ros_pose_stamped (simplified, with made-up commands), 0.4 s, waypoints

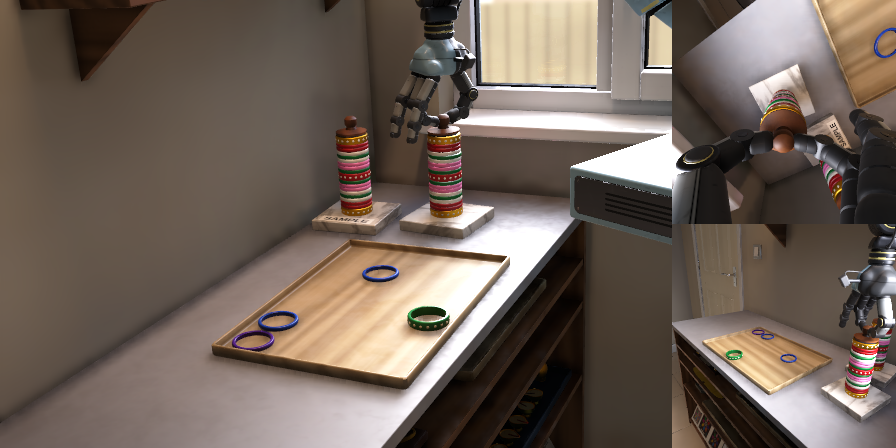R 701 1 222, 0 0 -100, 13 99 0, 20, tips 0 -23 157, 30 94 176, 0 20 160, -30 95 176. Camera -699 1263 671, 78 -54 -33, -59 -80 -8
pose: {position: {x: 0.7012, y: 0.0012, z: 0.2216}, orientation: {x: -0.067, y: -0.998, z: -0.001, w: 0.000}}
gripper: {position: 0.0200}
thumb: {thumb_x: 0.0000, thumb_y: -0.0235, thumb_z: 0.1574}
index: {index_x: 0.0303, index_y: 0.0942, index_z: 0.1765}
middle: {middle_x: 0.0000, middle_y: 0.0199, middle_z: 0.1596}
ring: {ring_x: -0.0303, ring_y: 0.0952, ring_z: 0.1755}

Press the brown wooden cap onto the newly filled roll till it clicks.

pose: {position: {x: 0.7014, y: 0.0012, z: 0.2133}, orientation: {x: -0.067, y: -0.998, z: -0.001, w: 0.000}}
gripper: {position: 0.0046}
thumb: {thumb_x: 0.0000, thumb_y: -0.0151, thumb_z: 0.1539}
index: {index_x: 0.0303, index_y: 0.0953, index_z: 0.1764}
middle: {middle_x: 0.0000, middle_y: 0.0069, middle_z: 0.1537}
ring: {ring_x: -0.0303, ring_y: 0.0953, ring_z: 0.1755}
